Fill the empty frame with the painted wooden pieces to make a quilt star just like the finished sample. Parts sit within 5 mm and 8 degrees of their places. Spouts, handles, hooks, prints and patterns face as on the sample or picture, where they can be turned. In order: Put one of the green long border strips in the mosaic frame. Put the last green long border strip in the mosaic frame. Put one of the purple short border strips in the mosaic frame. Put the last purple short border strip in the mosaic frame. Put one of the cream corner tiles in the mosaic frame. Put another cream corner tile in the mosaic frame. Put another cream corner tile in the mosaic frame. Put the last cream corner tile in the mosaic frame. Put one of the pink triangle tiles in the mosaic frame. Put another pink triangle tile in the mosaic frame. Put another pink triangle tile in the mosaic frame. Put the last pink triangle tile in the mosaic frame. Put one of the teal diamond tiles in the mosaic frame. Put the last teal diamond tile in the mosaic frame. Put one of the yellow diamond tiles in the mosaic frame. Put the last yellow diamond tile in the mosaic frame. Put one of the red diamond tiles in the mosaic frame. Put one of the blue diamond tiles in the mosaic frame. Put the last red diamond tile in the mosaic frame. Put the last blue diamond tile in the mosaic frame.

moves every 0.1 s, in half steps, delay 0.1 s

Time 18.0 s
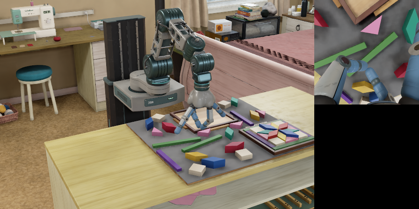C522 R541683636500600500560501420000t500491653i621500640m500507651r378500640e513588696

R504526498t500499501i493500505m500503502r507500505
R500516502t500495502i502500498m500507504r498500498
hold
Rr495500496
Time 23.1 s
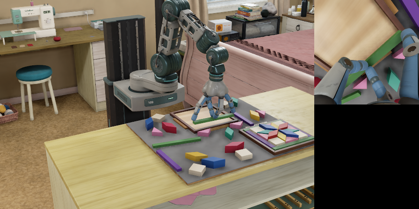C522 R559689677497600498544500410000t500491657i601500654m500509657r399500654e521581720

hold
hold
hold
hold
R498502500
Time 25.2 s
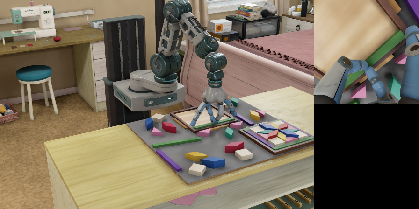C522 R559694677500600500544500410001t500489657i611500648m500509656r389500648e522582717

Ri509500493r491500493
Rr495500496
Ri504500496r497500498
hold
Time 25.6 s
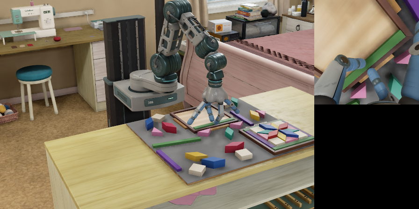C522 R559694677500600500543500410013t500484657i622500640m500516657r377500639e522582717

hold
R500492500
R498482498
R496470496i500500501
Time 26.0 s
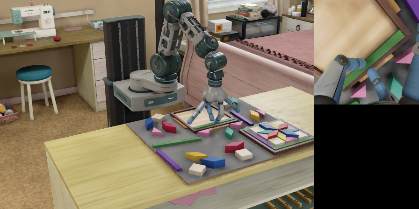C522 R560693677500600500544500410013t500484657i624500638m500516657r376500638e522582717

R489464491
R472474474500504500500
R450488456500506500500
R431498440502508500500
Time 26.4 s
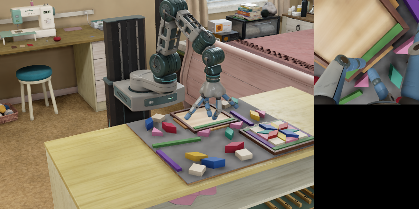C522 R555687673500600500542500409013t500484657i624500638m500516657r376500638e518581719

R420500431500510500500
R415500425500510500500
R413500423500510500500
R413500423500512500500
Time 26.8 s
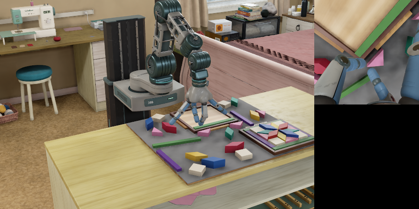C522 R539687658500600500536500407013t500484657i624500638m500516657r376500638e511581712

R413500425500512500500
R422500432500510502500
R433504441498508502500
R454510460498506500500
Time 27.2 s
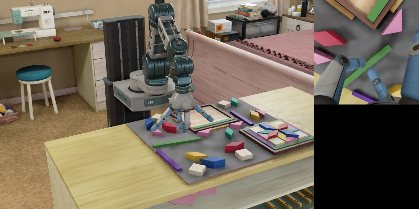C522 R522687643500600501529501404013t500484657i624500638m500516657r376500638e504583702

R474516478
R491516491
R498512498
R500506500
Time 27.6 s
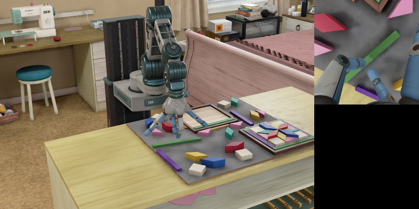C522 R517690639500600500527500404013t500484657i624500638m500516657r376500638e502585697

hold
hold
R500504500
R500510500
R500518500
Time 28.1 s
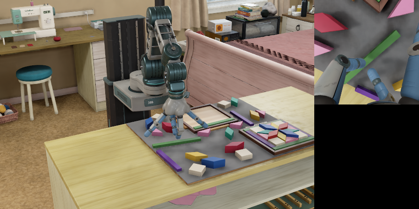C522 R517691639500600500527500404013t500484657i624500638m500516657r376500638e502585696

R500522500
R500520500
R500514500
hold
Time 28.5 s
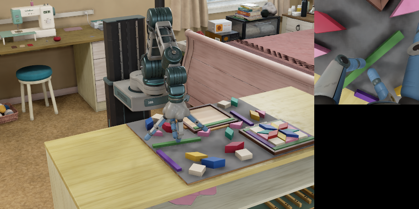C522 R517695639500600500527500404013t500484657i624500638m500516657r376500638e502586694

hold
Rt500505500m500495500
hold
Rt500505500m500495500
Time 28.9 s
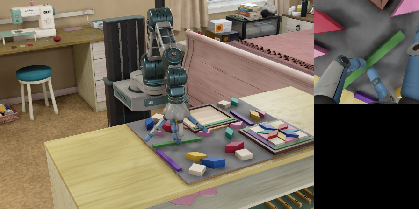C522 R517696639500600500527500404008t500486658i624500638m500514658r376500638e503586694

Rt500505500m500495500
Rt500505500m500495500
Rt500501499m500498499
Rt500504497i499500501m500494496r502500502
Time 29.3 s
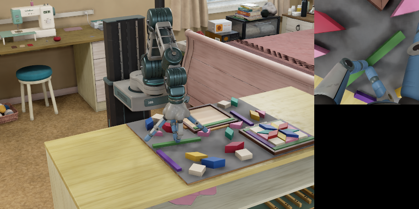C522 R517696639500600500527500404000t500491658i624500638m500509658r376500638e503586694

R500502500t500507495i496500504m500489493r505500505
Rt500508496i493500506m500488493r507500506
Ri493500506r507500506
Ri493500506r507500505
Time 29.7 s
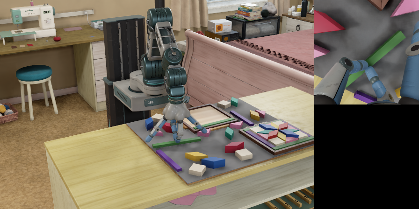C522 R517696639500600500527500404000t500491657i619500643m500509657r381500643e503586694

Ri493500505r507500505
Ri494500504r507500505
Ri495500504r507500505
R500496500t500507496i493500504m500489494r507500505
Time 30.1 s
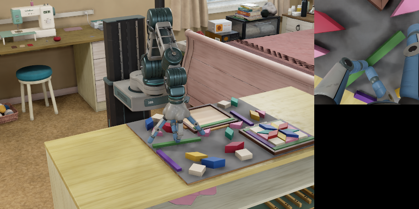C522 R517696639500600500527500404000t500491657i611500649m500509657r389500649e503586694

R500486500t500506496m500490494r506500504
R500468500t500506497i497500502m500491495r502500501
R500448502i495500502r499500499
R503446512t500505497i496500502r499500499
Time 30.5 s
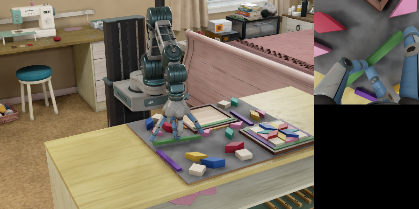C522 R517692639500600500527500404000t500491657i605500652m500509657r395500653e502586696

R509462529500498502500t500505497i498500501r501500501
R517482559500496502500i497500501m500492495r503500501
R528492588500494502500i498500501m500492496r501500500
R533496610500494500500r498500499
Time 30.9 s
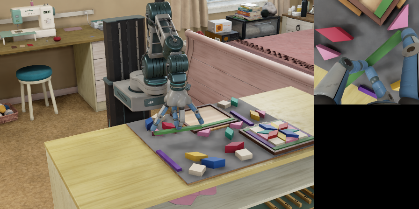C522 R519685647500600500529500404000t500491657i601500654m500509657r396500653e502582705

R534500618500492500500r502500501
R534500620502492502500t500505498i501500499r502500501
R534500620502492502500r499500499
R529500604502494502500r500500499
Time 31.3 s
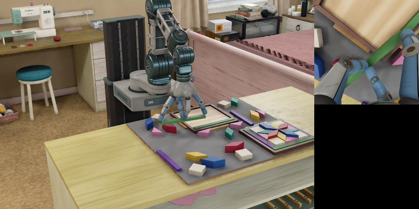C522 R526684672499600499534499406000t500491657i601500654m500509658r397500653e502579724

R520500573502494502500e507502564
R516500547i501500500r503500501e541500557
R515500541502498500500e562500563
R512500545500498500500e557500561
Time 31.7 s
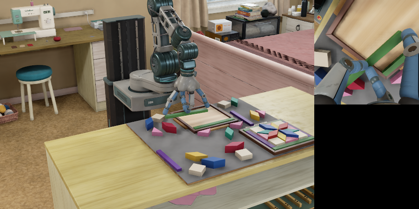C522 R530684687498600499537500407000t500491657i602500654m500509658r397500653e504579740

R510498545500496502500e545500556
R515498561500496502500e544500571
R525500584500496502500e542500591
R529500602498494502500e530500598
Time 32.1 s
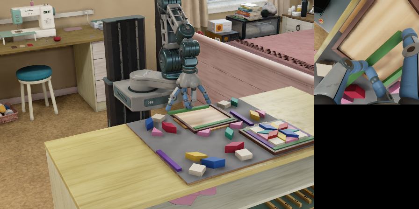C522 R534684698498600499540500408000t500491657i602500654m500509658r398500653e514579753

R526500598498494502500e514500591
R521506577500494502500e506498566
R514518549e507498530
R508522523e508496503
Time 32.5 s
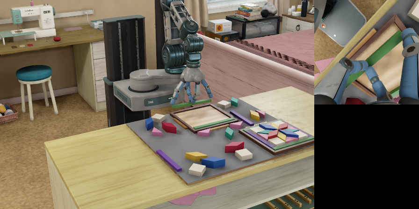C522 R538685717497600498544500410000t500491657i602500654m500509658r398500653e518579772

R503518508e507498491
R500512502e505498492
R500506500
hold
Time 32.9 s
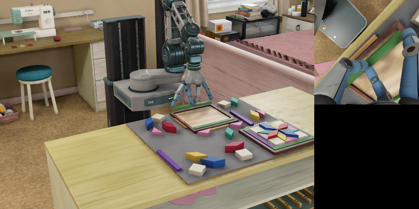C522 R539689719497600499544500410000t500491657i602500654m500509658r398500653e519579772

hold
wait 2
R500504500
R500510500
R500516500
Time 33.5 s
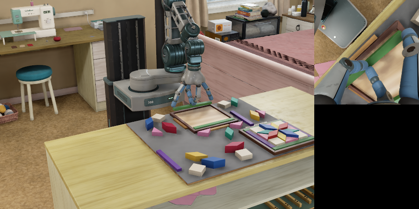C522 R539690719497600499544500410000t500491657i602500654m500509658r398500653e520579771

R500514500
R500512500
R502506502
R502504502
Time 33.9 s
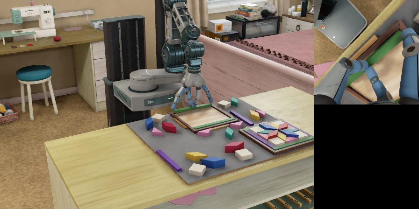C522 R539692719497600499544500410000t500491657i602500654m500509658r398500653e521579769

R500504500502500496500
R500508500
R498508500502500496500
R498506502
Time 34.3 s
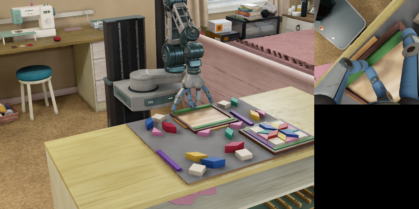C522 R540694719499600500544500410000t500491657i602500654m500509658r398500653e521579768

hold
R498502500r499500500
Rt500502498i506500497m500496497r494500497
Rt500497500i514500491m500502499r488500493
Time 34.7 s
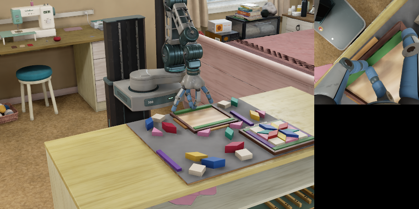C522 R539694719500600500544500410000t500491657i602500654m500509658r397500653e521579767

Rt500494500i516500489m500506500r486500490
Rt500493501i513500490m500507501r486500490
Ri511500491m500505501r489500492
Rt500498500
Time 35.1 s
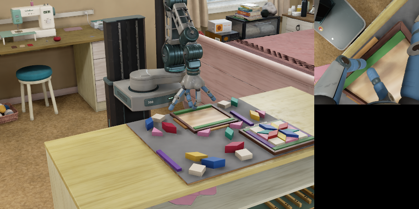C522 R539694719500600500544500410011t500485657i619500643m500515657r382500643e521579767

Rr496500496
hold
hold
R500490500
R500478500500498500500
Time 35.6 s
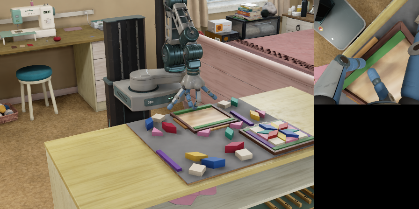C522 R539694719500600500544500410013t500484657i624500638m500516658r376500638e521579767

R506468498500494500500
R517464493500486500500
R541476481500466500500e511502491
R566490468500446500500e527504464
